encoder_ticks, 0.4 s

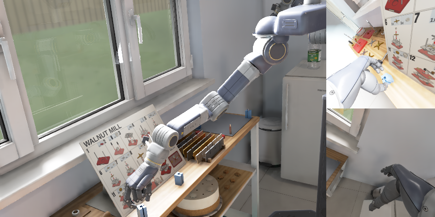R joints 74 84 -49 100 77 -96 18, 460 -373 422, 0 0 -100, 100 0 0, 96, tips 15 -12 123, 21 106 124, 4 106 125, -13 107 122, -28 104 102. L joints 59 52 55 48 -26 -51 -23, 199 804 67, 0 0 -100, -18 -98 0, 37, tips 15 -20 125, 23 -72 125, 6 -73 126, -10 -40 66, -21 -39 59. Torso joints 616. Base. Camera -590 1290 706, 74 -59 -33, -65 -75 -10
2894,3009,1486,3188,2926,954,2257,96,15,-12,123,21,106,124,4,106,125,-13,107,122,-28,104,102,2724,2635,2670,2598,1754,1471,1786,37,15,-20,125,23,-72,125,6,-73,126,-10,-40,66,-21,-39,59,616,0,0,2048

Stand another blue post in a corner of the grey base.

2894,3009,1486,3188,2926,954,2257,96,15,-12,123,21,106,124,4,106,125,-13,107,122,-28,104,102,2734,2625,2669,2565,1753,1506,1796,37,15,-20,125,23,-72,125,6,-73,126,-10,-40,66,-21,-39,59,616,0,0,2048
